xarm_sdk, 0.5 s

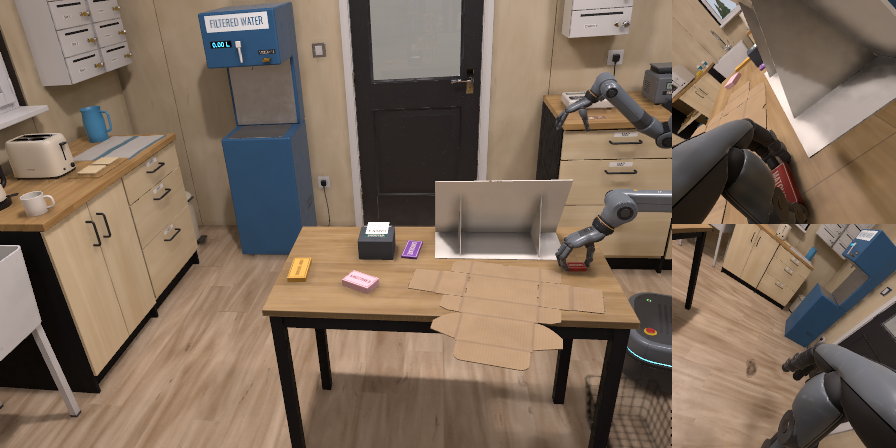R 547 -230 994, 0 0 -100, 100 0 0, 96, tips 17 -13 122, 29 106 123, 6 107 125, -18 107 121. L 455 625 816, 0 0 -100, -95 -32 0, 52, tips 17 -11 124, 27 -80 125, 6 -80 125, -15 -79 121. Base. Camera 430 2216 1725, 43 -79 -44, -89 -44 -8
right.set_servo_cartesian([547.3, -230.4, 993.7, -180.0, 0.0, 90.0])
right.set_gripper_position(850)
right.move_thumb(16.8, -12.7, 121.9)
right.move_index(29.1, 106.0, 123.5)
right.move_middle(5.6, 107.0, 124.6)
right.move_ring(-18.0, 106.8, 121.1)
left.set_servo_cartesian([454.6, 625.4, 816.4, 179.9, -0.1, -71.5])
left.set_gripper_position(460)
left.move_thumb(17.0, -11.5, 124.0)
left.move_index(26.5, -79.9, 125.0)
left.move_middle(5.6, -80.0, 124.7)
left.move_ring(-15.5, -79.5, 121.2)
base.move(0.0, 0.0, 0.0)

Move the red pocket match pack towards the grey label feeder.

right.set_servo_cartesian([547.6, -230.4, 993.6, -180.0, 0.0, 90.0])
left.set_servo_cartesian([449.2, 623.4, 848.3, 179.8, -0.1, -71.2])
left.set_gripper_position(306)
left.move_thumb(17.3, -25.8, 121.9)
left.move_index(25.6, -72.2, 123.9)
left.move_middle(5.6, -75.4, 124.0)
left.move_ring(-15.3, -77.7, 121.1)
